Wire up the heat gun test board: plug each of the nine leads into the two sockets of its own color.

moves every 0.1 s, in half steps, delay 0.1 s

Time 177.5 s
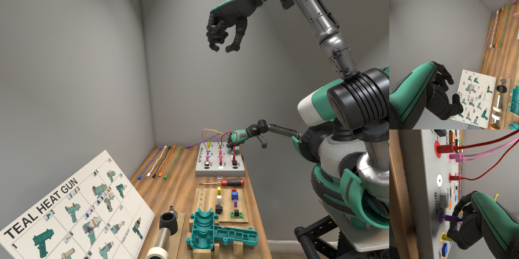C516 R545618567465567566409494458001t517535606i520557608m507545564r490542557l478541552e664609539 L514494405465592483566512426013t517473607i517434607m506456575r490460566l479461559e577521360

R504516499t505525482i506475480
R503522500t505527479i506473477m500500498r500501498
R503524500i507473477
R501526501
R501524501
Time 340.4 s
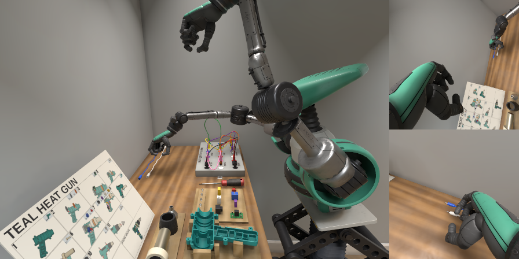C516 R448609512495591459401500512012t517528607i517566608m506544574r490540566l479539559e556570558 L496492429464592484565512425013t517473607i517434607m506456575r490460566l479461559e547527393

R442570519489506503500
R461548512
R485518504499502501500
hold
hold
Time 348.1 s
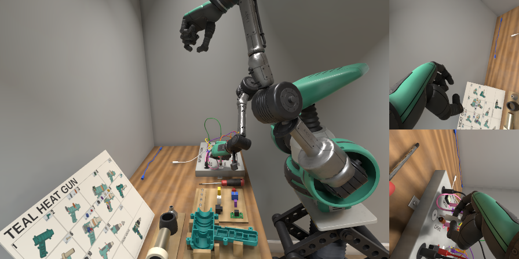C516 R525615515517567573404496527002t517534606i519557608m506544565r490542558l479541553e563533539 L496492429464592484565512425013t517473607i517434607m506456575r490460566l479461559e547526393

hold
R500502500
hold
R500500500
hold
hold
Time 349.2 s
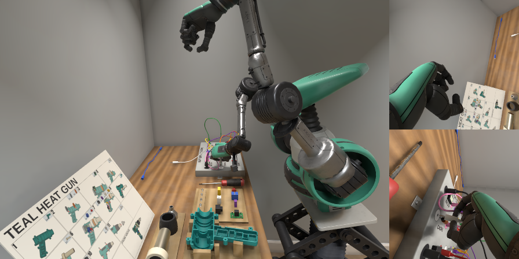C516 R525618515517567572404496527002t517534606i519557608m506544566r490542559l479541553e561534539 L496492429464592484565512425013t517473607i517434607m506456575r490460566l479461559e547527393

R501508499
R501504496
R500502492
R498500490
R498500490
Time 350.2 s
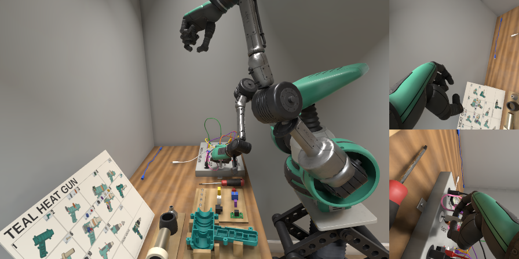C516 R525619513517567572404496527001t517534606i519557608m506544564r490543557l478542552e559535537 L496492429464592484565512425013t517473607i517434607m506456575r490460566l479461559e547527393

Rt501508497m500501499
Rt502510495i502489494
Rt503519489i504482488m500500501r500499501l500499501
R500502497t505527481i507475479
R501508496t505528480i507474478r499500500
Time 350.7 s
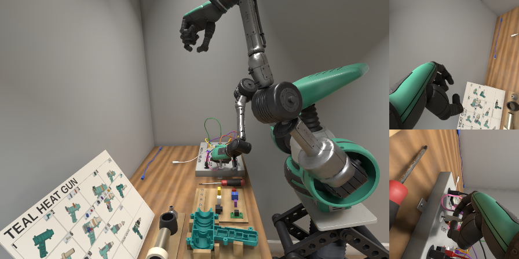C516 R525619513517567572404496527000t517535606i518557608m506545564r490542557l478541552e559535537 L496492429464592484565512425013t517473607i517434607m506456575r490460566l479461559e547526393

R503516497m500500499l500501499
R503524497r500501499
R503524497
R504526499
R503526500
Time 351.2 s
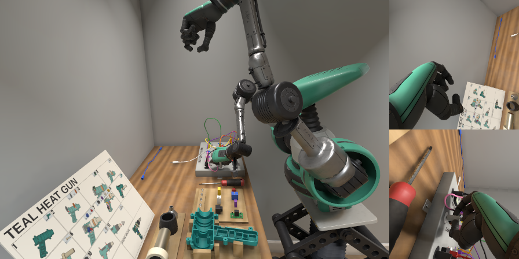C516 R525622513517567573404495527000t515537605i518558609m506545563r490543556l478542551e557536536 L496492429464592484565512425013t517473607i517434607m506456575r490460566l479461559e547527393

hold
hold
hold
R500512500t508524483
R500508500t506518490i505478484m500500502r500499501l501499501
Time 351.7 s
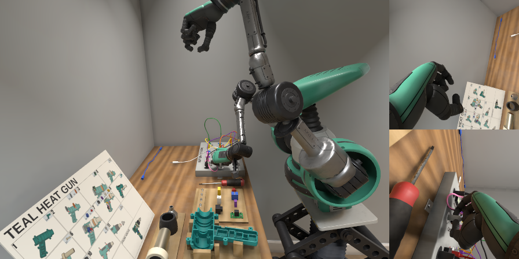C516 R525623513516567573404494527000t514538604i518559609m506545563r490543556l478542551e556537536 L496492429464592484565513425013t517473607i517434607m506456575r490460566l479461559e547527393

R501504501t505504498i502494494m500499507r500498506l501497503
R501500499t504492502i500506498m500500508r500498508l500499505
R501496496t503489503i499508499r500498507l500499504
R498484493t502489503i498508500m500501505r500499506
R497460489t500495500i499504500m500499504l500500502e517478497
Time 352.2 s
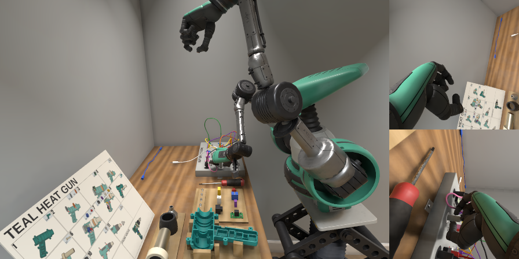C516 R525621512517567572404496527012t517528607i517566607m507545572r490540565l478540556e557536536 L496492429464592484566512425013t517473607i517434607m506456575r490460566l479461559e547527393

R497434486t500500499i500501500r500500503e530470501
R497408486i500499500r499500500l501500502e544466512
R498402490r500500499e548470519
R499432496e533480512
Rl500500501e513492504
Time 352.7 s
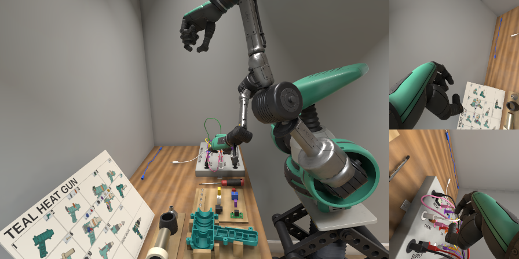C516 R524602509517567572404496527012t517528606i517566607m507543575r490540567l479540558e567529538 L496492429464592484565512425013t517473607i517434607m506456575r490460566l479461559e547526393

hold
R500502500l500499501
R500498500 L500500500
L499508501
R503496500e504512507 L497518500e491518497
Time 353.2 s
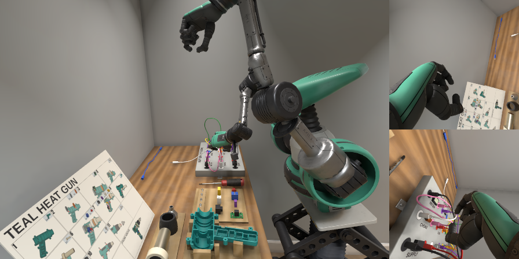C516 R524601509517567573404496527012t517528606i517566607m507543575r490540566l479539560e567529538 L496493429464592484565512425013t517473607i517434607m506456575r490460566l479461559e547527393

R500498500e506524511 L493530499e494528497
R500502500e507534513 L493536499500500497500e496532499
Re507530513 L497530500e499528496
R500500500e504526510 L506522500500500500500e499524496
Re501520507 L510512498e500516494
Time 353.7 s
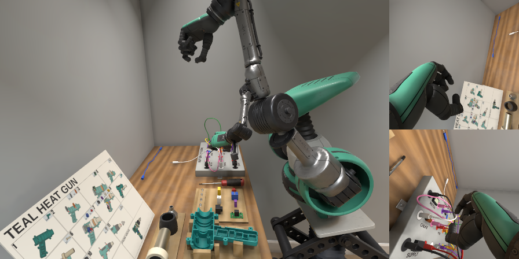C516 R524602509517567572404496527012t517528606i517566607m507543575r490540566l479539560e568534541 L494500429465592484566512425013t517473607i517434607m506456575r490460566l479461559e545533392

L510502498e503506497
hold
hold
hold
R496496496497500500500t500499500i500501500 L500500500
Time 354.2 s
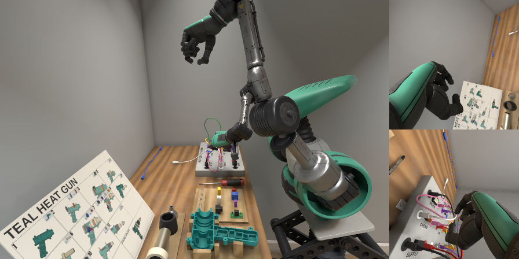C516 R524601509517567572404496527012t517528606i517566607m507543575r490540566l479539560e568537542 L496501429465592484565512425013t517473607i517434607m506456575r490460566l479461559e546535392

R476474473487498502500t499493501i499506500
R454450450475496503500t498488501i499512500
R440444447468494505500t497485508i498515508 L500500500
R435450458463494506500t498485513i498517516e499506510
R430464477460494506500t499487515i499510515e499514521
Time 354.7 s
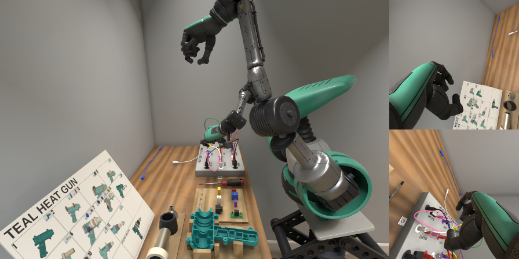C516 R513592499513581557403499524038t515511615i515585617m507543575r490540566l479539560e568537541 L496501429465592484566512425013t517473607i517434607m506456575r490460566l479461559e546535392

R429474489460494506500t501493509e490532533
R428484502460494506500t502497504i500502503e482548544
R425490508460494506500t501499501i500502501
R424496515459494505500t501499500
R425504519459494505500t499499500
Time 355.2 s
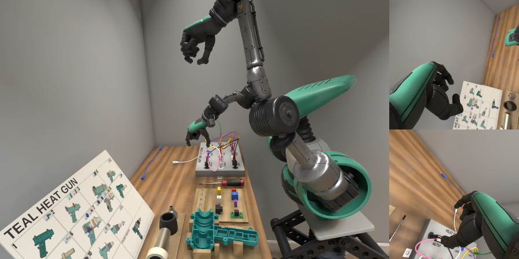C516 R494588497508596526402503519049t516504624i515591626m507543575r490540566l479539560e564547550 L496501429465592484565512425013t517473607i517434607m506456575r490460566l479461559e546535392

R424508523460496503500
R422512525460496503500
R422520525460496503500e492540523
R424524526460496503500e490538518
R424528526460498503500
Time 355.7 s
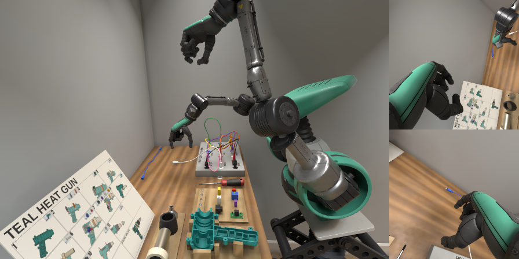C516 R474592502506600492401507514049t515503624i515591626m507543575r490540566l479539560e561557556 L496501429465592484566512425013t517473607i517434607m506456575r490460566l479461559e546535392

R424532526459498502500
R421542526459498502500
R418550526459498502500
R414560525463500500500
R411568522469500500500
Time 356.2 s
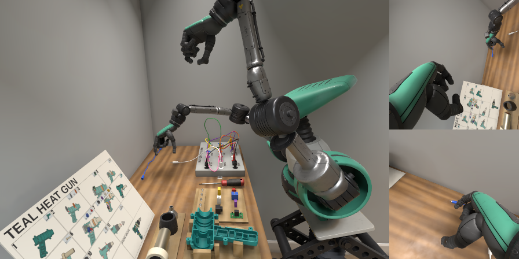C516 R453603507506591459401511509049t515503624i515591626m507543575r490540566l479539560e553571556 L496501429465592484565512425013t517473607i517434607m506456575r490460566l479461559e546535392

R411574519482500502500e443546452
R418570518
R448544510
R480518503
hold
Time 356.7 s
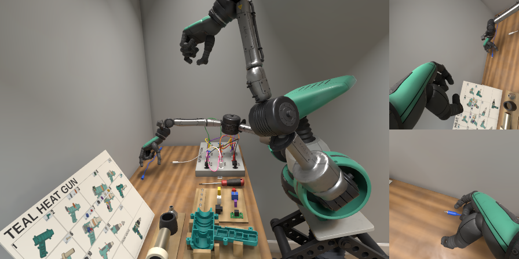C516 R437616510507587452401512508049t515503624i515591626m507543575r490540566l479539560e543579546 L495501429465592484566512425013t517473607i517434607m506456575r490460566l479461559e546535392

hold
hold
hold
R500500497
R500500497
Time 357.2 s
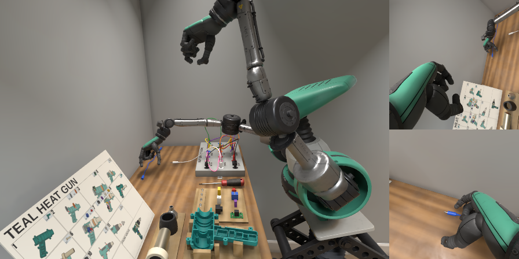C516 R437616510506587452401511508049t515503624i515591626m507543575r490540566l479539560e543579546 L496501429465592484566512425013t517473607i517434607m506456575r490460566l479461559e546535392

hold
hold
hold
R492526500500492500500
R483550503500486500500
R480564503500484500500
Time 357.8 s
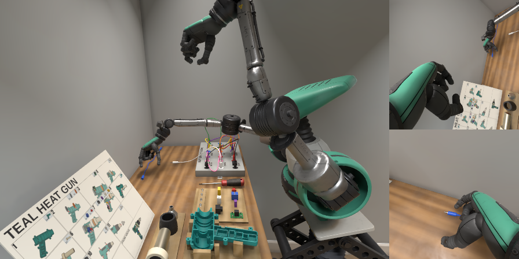C516 R437617510507587452401511506049t515503624i515591626m507543575r490540566l479539560e542580545 L496501429465592484565512425013t517473607i517434607m506456575r490460566l479461559e546535392

R484556504499488501500
R493544501
R499530501500498500500
R510516501
R520508500
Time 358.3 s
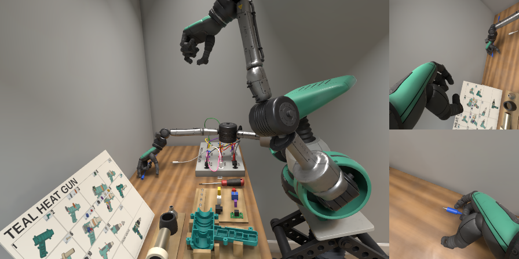C516 R434630511511587452401511497049t515503624i515591626m507543575r490540566l479539560e537588538 L496501429465592484566512425013t517473607i517434607m506456575r490460566l479461559e546535392

R524508501
R527506501i499495500e523490539
R528506503
R527506501i499493500
R518506501
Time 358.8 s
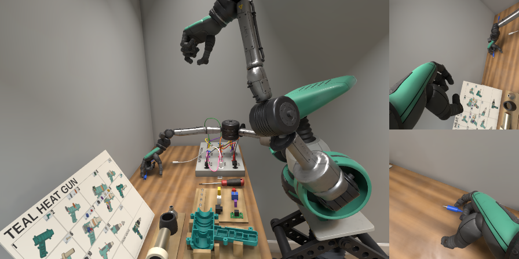C516 R439631511510587452401510498051t515503624i516594625m507543575r490540566l479539560e543587548 L496501429465592484566512425013t517473607i517434607m506456575r490460566l479461559e546535392

Ri499494501
hold
Ri498495501
R504506499i499494498
R504500499t500504495i499491489
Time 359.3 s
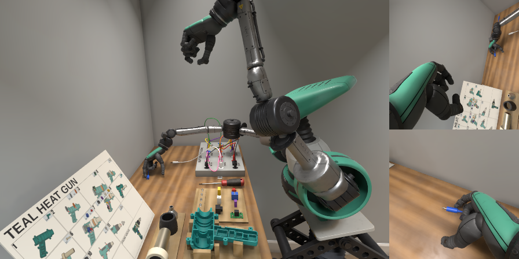C516 R441630511510587452401510497050t515503624i515591625m507543575r490540566l479539560e544587549 L496501429465592484566512425013t517473607i517434607m506456575r490460566l479461559e546535392

R503490500t501510488i501488483
R501476499t500512484i501491486
R501472499t500510487i501491493
R501480499t501511493i501490498
R500488500i501495500
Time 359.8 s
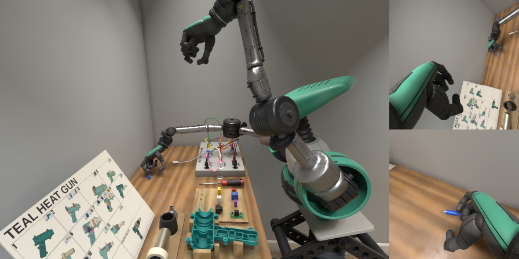C516 R441627511511587452401511497026t516518608i516573608m507543575r490540566l479539560e544585549 L496501429465592484566512425013t517473607i517434607m506456575r490460566l479461559e546535392

Rt501504499i501495500
R500496500500500503500t501505500
R499496499t500499500i500497500
R499496499500500506500t500502500
R499496496500500506500
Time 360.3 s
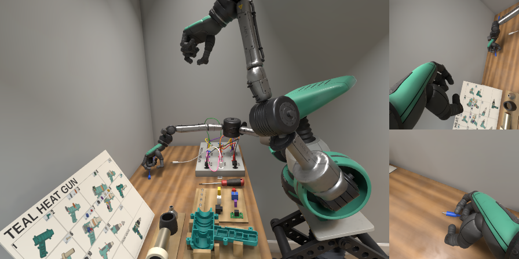C516 R441625511510587452401510497015t517525606i517566608m507543575r490540566l479539560e544585550 L496501429465592484566512425013t517473607i517434607m506456575r490460566l479461559e546535392

R497498494499500507500t500503499i501496498m500500499r500500499l500500499
R496496496500500508500t500501500i500500499l500501500
R496496496500500508500t500501500i500501500
R496494496500500508500
R496496496499500507500m500500501r500500501
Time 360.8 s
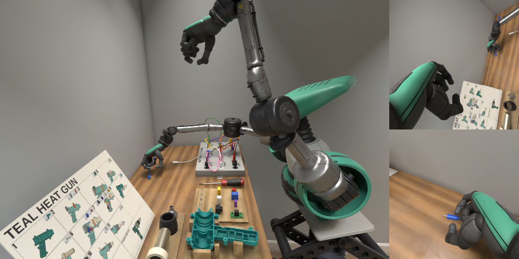C516 R440625510504588452400503497012t517527606i518566607m507543574r490540566l478539560e546585551 L496501429465592484566512425013t517473607i517434607m506456575r490460566l479461559e546535392

hold
Rl500499500
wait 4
R501498501
hold
hold
hold
R482528499501486501500
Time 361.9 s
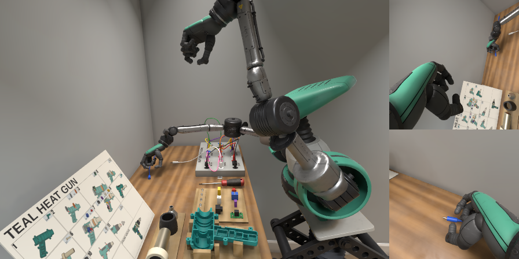C516 R439624509502588452400501497012t517528606i518566607m507543575r490540566l478539560e546585552 L496501429465592484566512425013t517473607i517434607m506456575r490460566l479461559e546535392

R467558499501474501500
R473570496500476500500
R486552497500488500500
R497526500
R501508501
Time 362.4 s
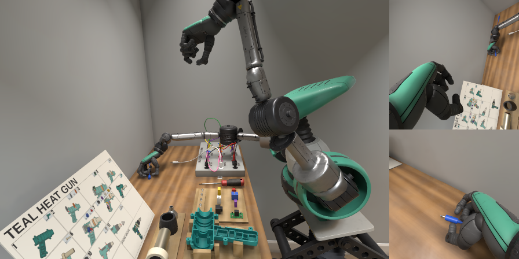C516 R434636509508588453401500483012t518528606i518566607m507543575r490540566l478539560e538593540 L495501429465592484566512425013t517473607i517434607m506456575r490460566l479461559e546535392

R501506501500500500500
hold
Rt500499501
Rt500501501i500499501
Rt500504501i500496501
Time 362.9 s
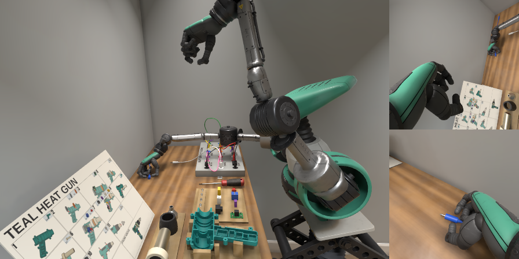C516 R434636509508588452402500483012t518528606i518566607m507543575r490540566l478539560e538593540 L496501429465592484565512425013t517473607i517434607m506456575r490460566l479461559e546535392

hold
Rt499504500i500495500
Rt499503500i500495500
Ri500495500
Rt499502500i500495500
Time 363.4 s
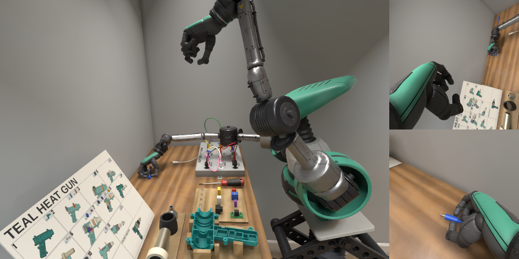C516 R434636509508588452402500483005t518532606i518561607m507543575r490540566l478539560e538593540 L496501429465592484566512425013t517473607i517434607m506456575r490460566l479461559e546535392

Rt499503500i500495500
Rt499500500i500499500m500500499r500500499
Rt500504498i501496498m500500498r500501498l501501499
Rt500507497i501494497m500500497r500500497l501501497
Rt500507497i501493497m500500497r500500497
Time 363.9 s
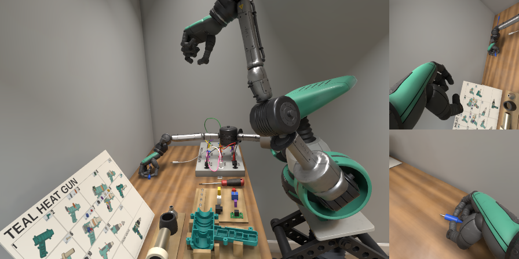C516 R434636509508588452401500483002t518534606i519557607m507543573r490540565l479539559e538594540 L496501429465592484566512425013t517473607i517434607m506456575r490460566l479461559e546535392

Rm500500497r500500497l501500497
R501500501t500507497m500500497r500500497
R501492501m500500497r500500497l500500498
R501480501
R501468501t500504498i501495498m500500497r500500497l500500498
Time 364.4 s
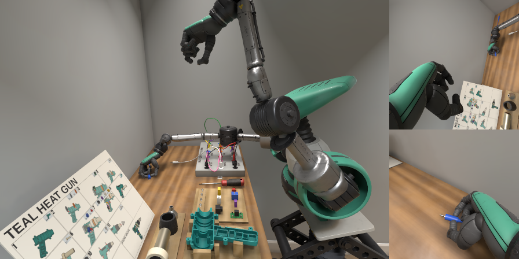C516 R434635509508588453402500483001t518534606i519556608m507544568r490540560l479540555e538593540 L496501429465592484566512425013t517473607i517434607m506456575r490460566l479461559e546535392

R501456499t500502499i500497499m500500497l500501498e501474499
R501448499r500501498
R500460500m500501499r499502500
Ri501496498
R500498500
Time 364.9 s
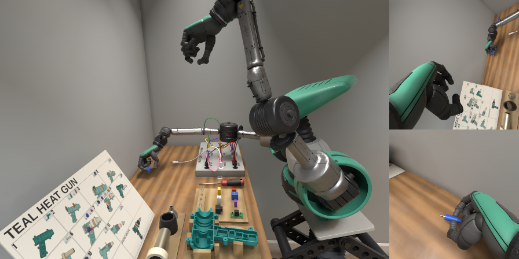C516 R435626509508588453401500483001t517534606i518557608m507544565r490541558l479541553e538588540 L496501429465592484565512425013t517473607i517434607m506456575r490460566l479461559e546535392

hold
hold
R509458523510498501500
R516420544520494505500
R522398558528492508500m500500501
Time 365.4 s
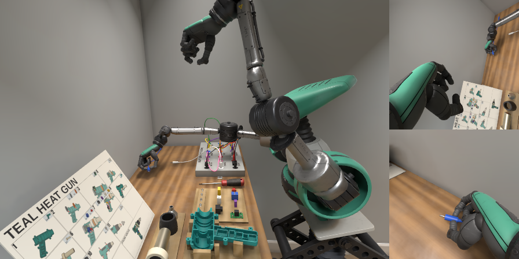C516 R435621512508590457402500482002t517534606i519557608m507545565r490542559l479541553e539584541 L495501429465592484566512425013t517473607i517434607m506456575r490460566l479461559e546535392

R526406559531490508500t501504498i501495497
R527412561535488510500m500500499r500501499l500501499e521444515
R527422561537488511500t501505498i501494497m500500498r500501498e526448520
R532432559537490511500t500504498m500500498l500501499
R535440562535490512500i500496498
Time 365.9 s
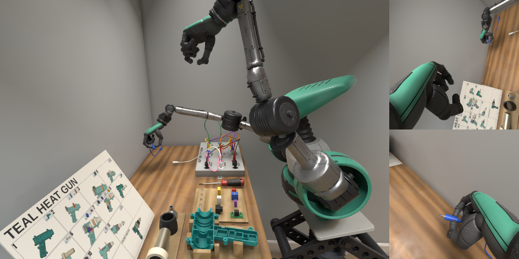C516 R441600527503598482404498473001t518534606i519557608m507545565r490542558l478541552e544573545 L496501429465592484566512425013t517473607i517434607m506456575r490460566l479461559e546535392

R537448562535490512500i501495497
R540456565537488514500t501505498
R543460565535490515500t501506497i501494496m500501499r500501499
R544464566534490517500i501493496e560486550
R547468569534490517500l500500499
